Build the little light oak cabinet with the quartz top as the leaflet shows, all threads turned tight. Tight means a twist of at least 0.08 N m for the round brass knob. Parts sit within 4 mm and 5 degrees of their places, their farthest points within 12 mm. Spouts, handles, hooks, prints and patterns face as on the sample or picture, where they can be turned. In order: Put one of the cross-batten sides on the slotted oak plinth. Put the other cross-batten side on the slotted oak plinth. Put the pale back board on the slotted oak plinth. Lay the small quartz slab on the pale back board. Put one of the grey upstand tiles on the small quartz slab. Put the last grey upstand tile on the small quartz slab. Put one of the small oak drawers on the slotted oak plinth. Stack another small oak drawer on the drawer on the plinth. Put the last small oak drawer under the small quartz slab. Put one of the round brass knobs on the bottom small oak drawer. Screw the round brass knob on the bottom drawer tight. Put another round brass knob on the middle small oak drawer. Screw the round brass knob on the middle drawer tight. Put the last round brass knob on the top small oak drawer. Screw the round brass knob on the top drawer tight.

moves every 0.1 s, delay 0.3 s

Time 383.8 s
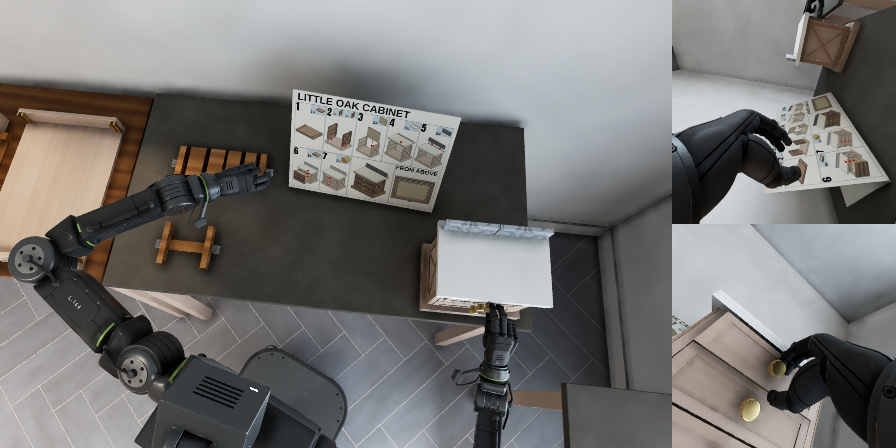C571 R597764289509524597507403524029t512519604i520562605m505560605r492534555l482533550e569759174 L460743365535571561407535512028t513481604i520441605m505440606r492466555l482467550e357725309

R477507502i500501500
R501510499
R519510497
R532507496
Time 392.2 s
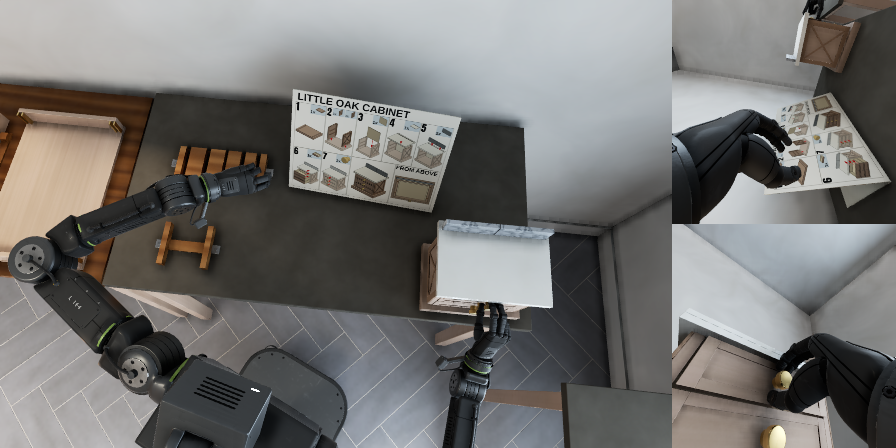C571 R593761292510501599534406497027t512519604i520558605m505558605r492533555l482533549e559778180 L460743365535571561407535512028t513481604i520441605m505440606r492466555l482467550e357725309

Rt500504500i500496500m500496500
R499499498501500502500t501510497i500497499m500496498l500500499
R499500499500500503500t504531486i498487495m500486493r500501498l500500498
R499500499500500505500t507546468i496478488m499477485r500500497
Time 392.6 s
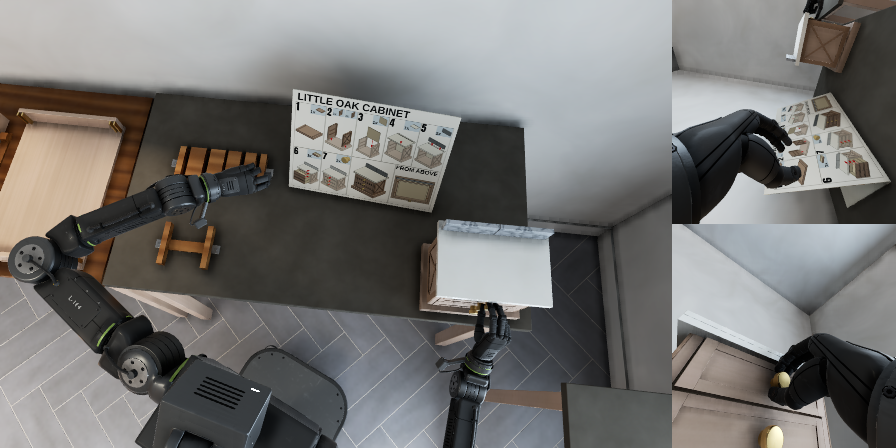C571 R593761291510500599534406497018t513523605i520553605m505554605r492533555l482532550e559778179 L460743365535571561407535512028t513481604i520441605m505440606r492466555l482467550e357725309

R500500502501500509500t508544465i496477487m499476485l501500498
R500500504502500514500t507541467i496478488m498474484r500500498l501500498
R500500503502500518500t505539469i495481490m499474484r500500498
R500500502502500522500t502536472i496483491r500500498l500500498
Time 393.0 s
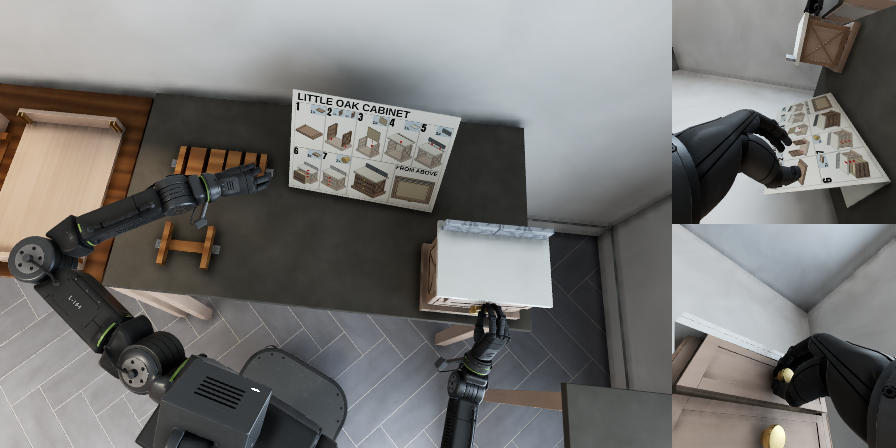C571 R593761291510500599538408496003t515533602i520547602m505551603r492534553l482532548e558779179 L460743365535571561407535512028t513481604i520441605m505440606r492466555l482467550e357725309

R501501502502500523500t500533476i497486493m500478489r500500498l500500498
R501500502502500524500t499529481i497489495m500480491r500500498e463532516
R501500501502499522500t497524486i498493497m500484493r500500498l500500498
R500500500502499520500t495517492i500496498m501487495r500500498l500501498e477517511
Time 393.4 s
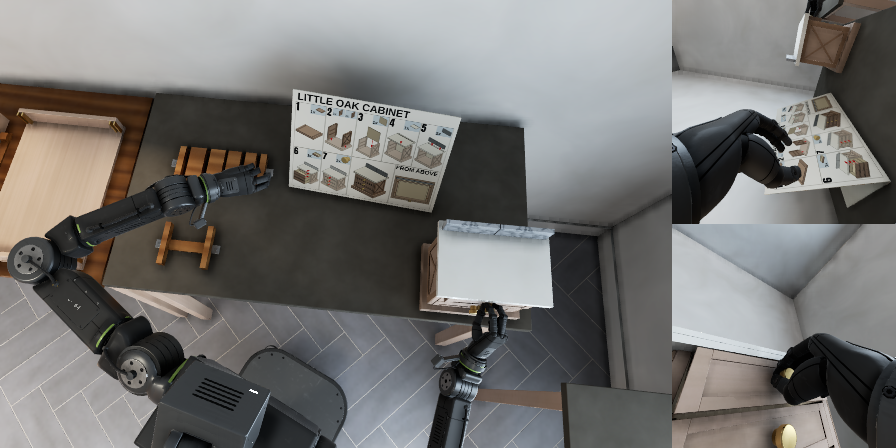C571 R593761292511500599557418493000t518536601i519543602m504551603r492534551l483532546e552785181 L460743365535571561407535512028t513481604i520441605m505440606r492466555l482467550e357725309

R500503501502498514500t496509495m500491497r499501498
R500503501500499508500t494504499i501497500m501492498r499501498l500501498
R500502501t492496503i501501502m500496500r500501498
Rt491492504i501503502m500497500r500501499l500501499
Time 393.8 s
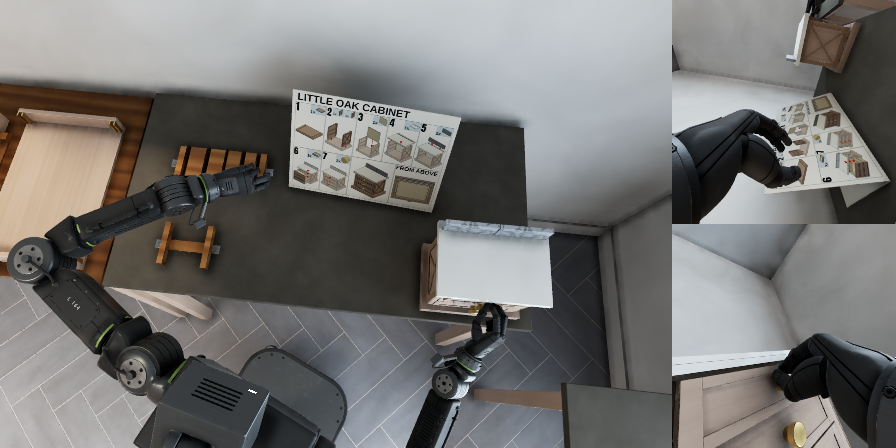C571 R593760292511500599574433491000t521542599i517544602m504549603r492533549l482533544e540795187 L459743365535571561407535512028t513481604i520441605m505440606r492466555l482467550e357725309

Rt491493503m500498499r500502500l500501500
Rt491493502i501503501m500498499r500501502l500501502
Rr500500501l500500501
Rt494495501i501506501m500500499r500498502l501499502
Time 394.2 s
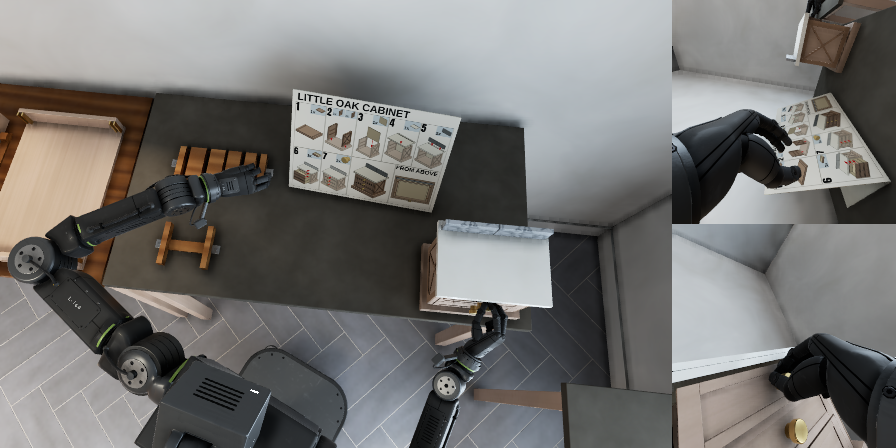C571 R593761292510500599578438492000t521537602i519546604m505550605r492535547l482534542e541794186 L460743365535571561407535512028t513481604i520441605m505440606r492466555l482467550e357725309

Rt496493501i501509501m500504500r500499505l501499505
Rt498490501i501511501m500507500r500499504l500499503
Ri500510501m500506500r500500503l500499502
Ri500509501r500500502l500500501
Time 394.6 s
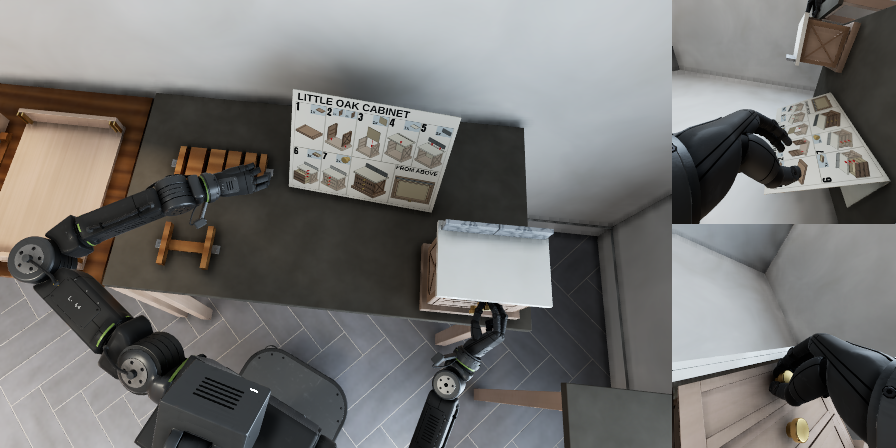C571 R593761293510500599578438492010t514528604i520549605m506553605r492534549l482534544e541794186 L460743365535571561407535512028t513481604i520441605m505440606r492466555l482467550e357725309

Ri499507500
Ri500501500r500500502l500500501
Rl500500501
Ri500498500r500500502l500500501
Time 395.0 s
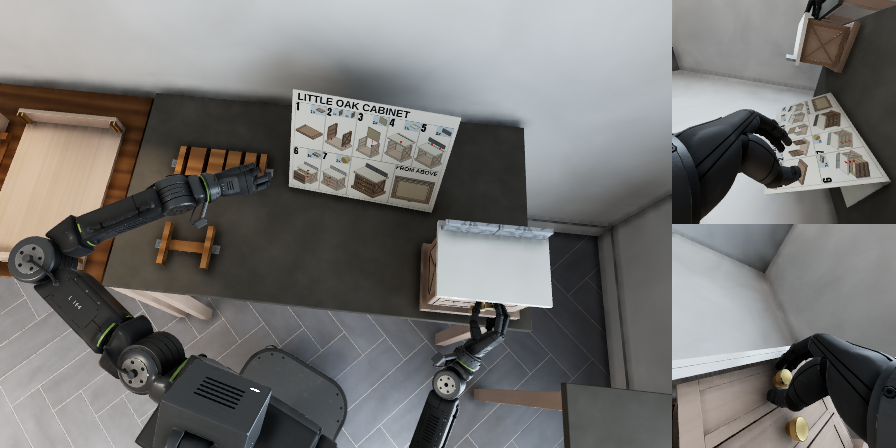C571 R593761293510500599578438492028t513520605i520560606m506560605r492534553l482533548e541794186 L460743365535571561407535512028t513481604i520441605m505440606r492466555l482467550e357725309

R499498498500499500500l500500501
R498494496496495500500i500499500l500500501
R495489494492490500500
R489489494488486497500
R484491496487485494500
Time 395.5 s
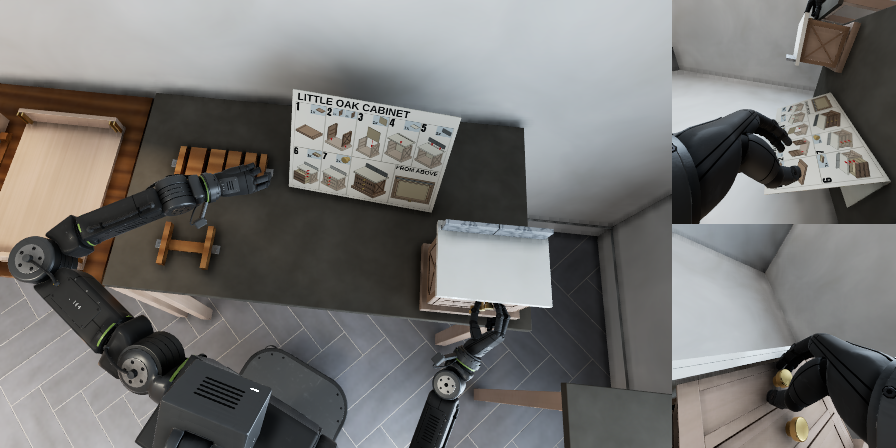C571 R593761293510501600578438493028t513519605i520560606m506560605r492534555l482533549e541794185 L460743365535571561407535512028t513481604i520441605m505440606r492466555l482467550e357725309

R491502498491489490500
R503513498495495488500i502504501
R516524497497499488500i502505501e441560549
R522526498497500489500i501502500m499498499e448550555
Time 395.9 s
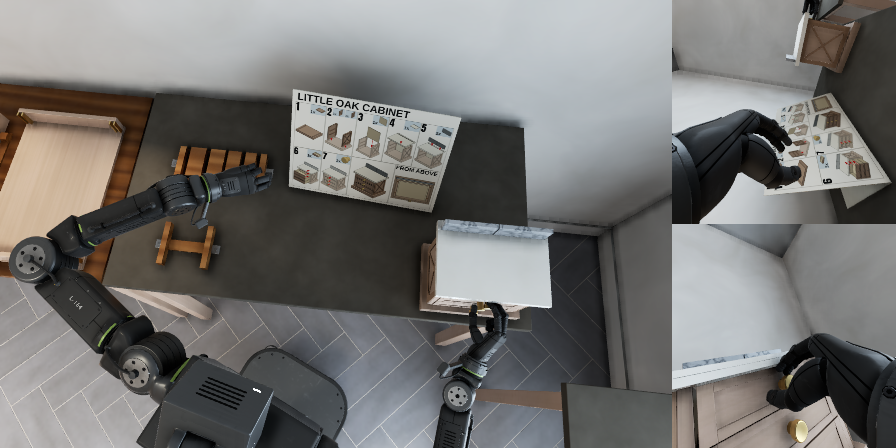C571 R590759291497512599577437510027t513519605i519556605m506560605r492534556l482533550e552782175 L460743365535571561407535512028t513481604i520441605m505440606r492466555l482467550e357725309

R519511498498500489500m499497499e475525539
R510493498499500489500i499497499e498506517
R492478499499500489500i499496499
R475475500499500489500
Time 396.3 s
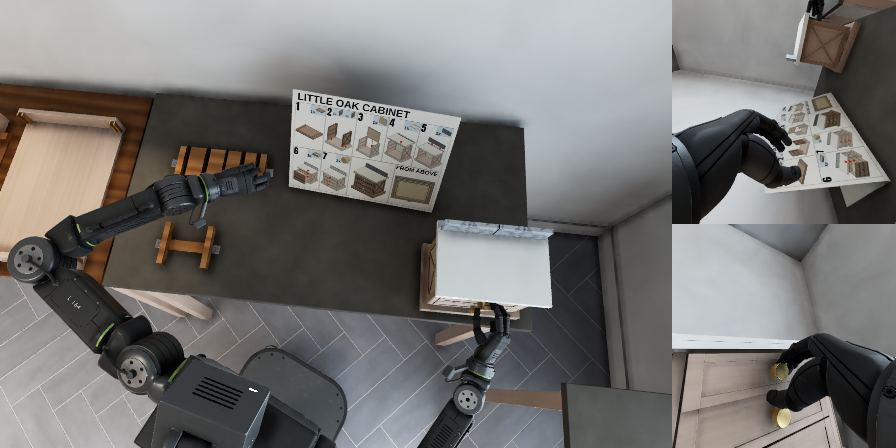C571 R594766291495519598565426518030t513519605i521563606m505560605r492534556l482533550e539796187 L459743365535571561407535512028t513481604i520441605m505440606r492466555l482467550e357725309

R470485501499500488500i500499500m500501500
R477497501499500488500
R495510501499500488500i501504501
R512517499499500488500
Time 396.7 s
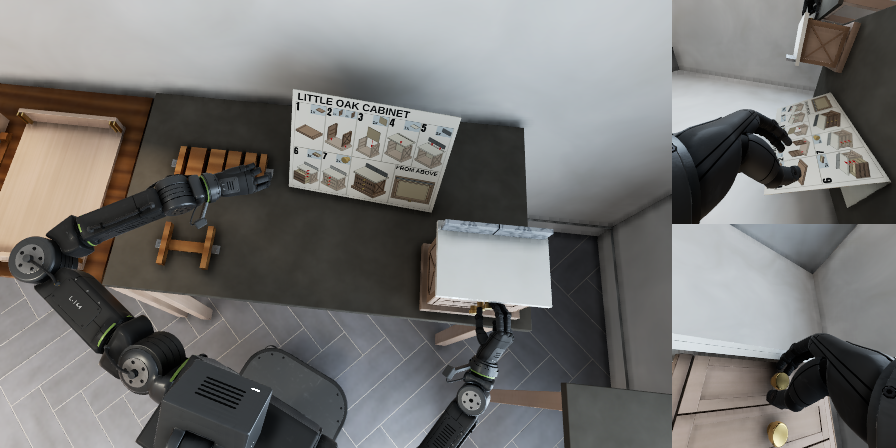C571 R591760291497521598555419519027t513519605i520558605m505559605r492534556l482533550e539796189 L460743365535571561407535512028t513481604i520441605m505440606r492466555l482467550e357725309

R526519497499500489500
R531515496499500489500m500498500
R523501496499500489500i499500500m500495500
R509488498499500489500i498496500m500498500
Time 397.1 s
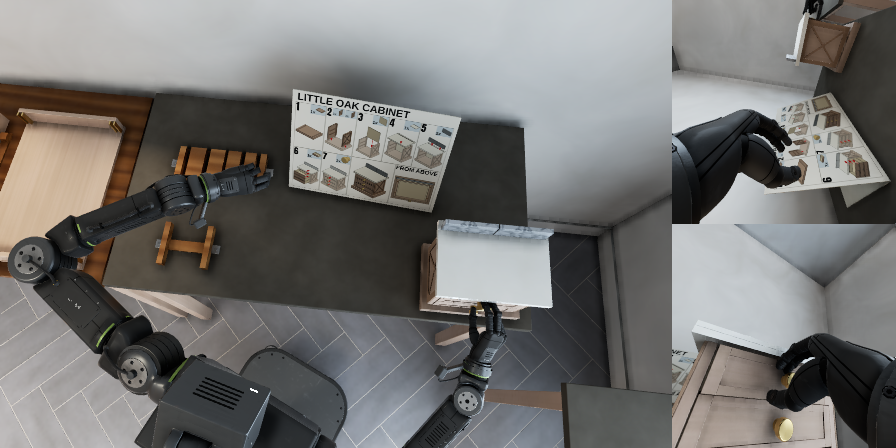C571 R590763291501522597543412520029t513519605i520560605m505562605r492534556l482533550e533800193 L459743365535571561407535512028t513481604i520441605m505440606r492466555l482467550e357725309

R486481500499500489500i499496500
R469484501499500488500
R467494501499500488500e486504493
R477505502499500488500e487504499
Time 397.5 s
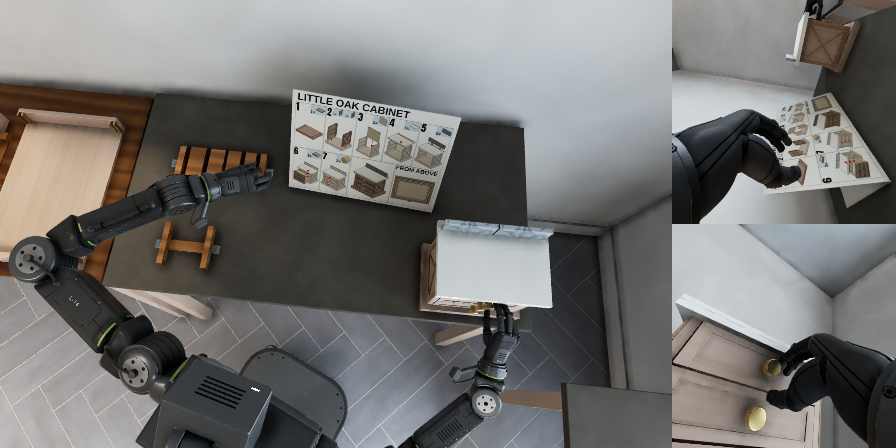C571 R597764290503523597532408521029t513519605i520561606m505559605r492534556l482533550e535800200 L460744365535571561407535512028t513481604i520441605m505440606r492466555l482467550e357725309

R499511500499499489500i500501500e496502507
R519513498499499491500m500501500
R531510496500500499500
R532508495502501509500
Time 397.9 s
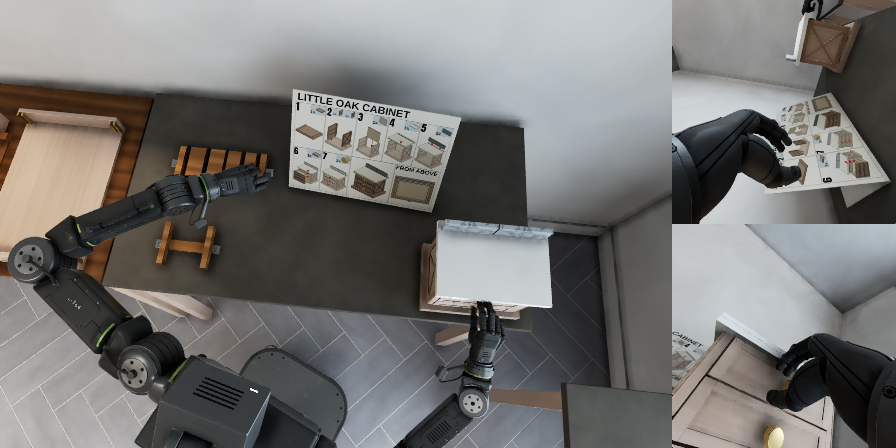C571 R587762291507524597517404522027t513519605i520559606m505559605r492534556l482533550e531801198 L460743365535571561407535512028t513481604i520441605m505440606r492466555l482467550e357725309

R521500497508502514500m500495499
R507491500514503514500i499495499
R492488503519504512500i500496499m500499500e473509521
R483490503519505511500e466510521
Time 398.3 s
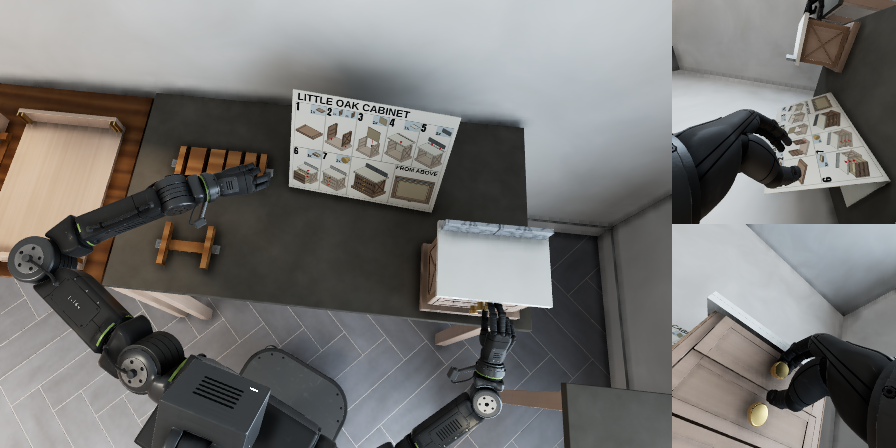C571 R596765290507523597517404521031t513519605i521564606m505561605r492534556l482533550e534801202 L459743365535571561407535512028t513481604i520441605m505440606r492466555l482467550e357725309

R485495502514504508500e472507515
Ri500501500
hold
hold
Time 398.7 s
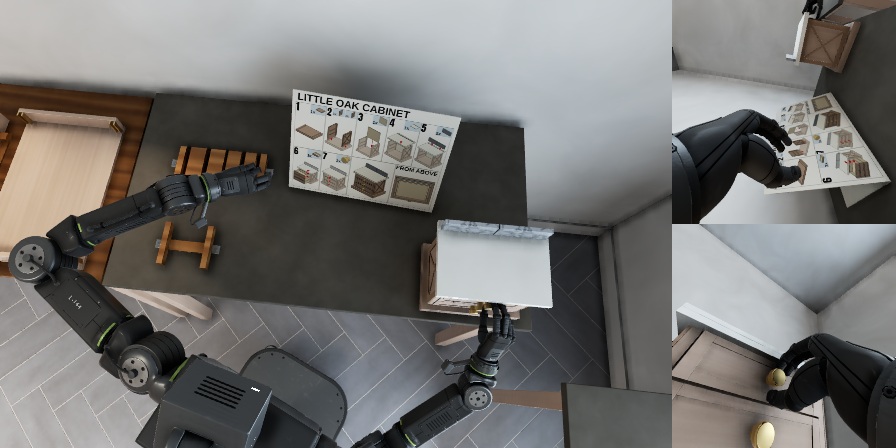C571 R594761291509504599532405501028t513519605i520559605m505559605r492534556l482533550e527803209 L460743365535571561407535512028t513481604i520441605m505440606r492466555l482467550e357725309

R500500499
Rt500504500i500498501m500497500
R500500499t500506500i500496500m500495500
R501501499i500495500m500495500
